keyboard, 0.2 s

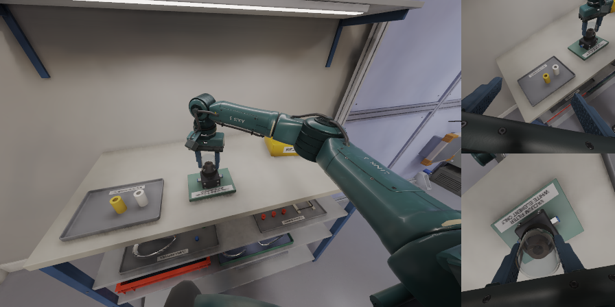R -78 350 427, -1 100 0, -100 -1 9, 51. L -386 134 114, 8 59 80, 82 42 -39, 110. Camera 453, 0 58 82, 100 0 0

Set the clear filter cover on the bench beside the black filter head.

R> r19 e3 x9
